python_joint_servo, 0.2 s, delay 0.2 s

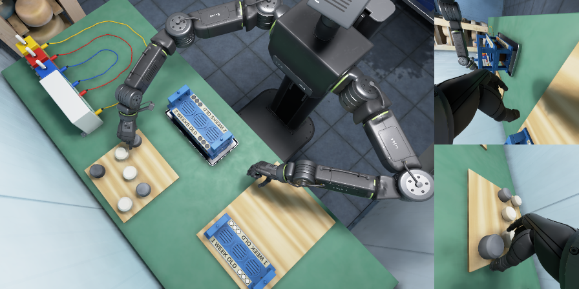R joints 84 35 -91 54 99 -45 -36, 708 -250 67, 15 -15 -98, 70 71 0, 48, tips 13 -2 105, 13 80 106, 5 36 62, -9 33 55, -18 33 50. L joints 101 74 -116 131 68 -25 -37, 464 183 98, 64 1 -77, 0 100 1, 30, tips 12 -10 105, 13 -68 105, 5 -36 63, -8 -34 55, -18 -33 50. Torso joints 670. Base. Camera 678 204 1123, -19 -20 -96, -75 66 1
right.servo_j([1.458, 0.619, -1.585, 0.934, 1.721, -0.792, -0.626])
right.gripper.move(0.048)
right.move_thumb(0.013, -0.002, 0.105)
right.move_index(0.013, 0.080, 0.106)
right.move_middle(0.005, 0.036, 0.062)
right.move_ring(-0.009, 0.033, 0.055)
right.move_little(-0.018, 0.033, 0.050)
left.servo_j([1.761, 1.293, -2.030, 2.278, 1.186, -0.439, -0.648])
left.gripper.move(0.030)
left.move_thumb(0.012, -0.010, 0.105)
left.move_index(0.013, -0.068, 0.105)
left.move_middle(0.005, -0.036, 0.063)
left.move_ring(-0.008, -0.034, 0.055)
left.move_little(-0.018, -0.033, 0.050)
torso.move(0.670)
base.move(0.000, 0.000, 0.000)

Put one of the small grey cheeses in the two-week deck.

right.servo_j([1.457, 0.620, -1.583, 0.931, 1.722, -0.794, -0.632])
right.move_index(0.013, 0.081, 0.106)
right.move_little(-0.017, 0.033, 0.050)
left.servo_j([1.759, 1.286, -2.026, 2.278, 1.178, -0.441, -0.636])
left.move_thumb(0.012, -0.009, 0.105)
left.move_middle(0.005, -0.036, 0.062)
base.move(0.000, 0.000, -0.001)
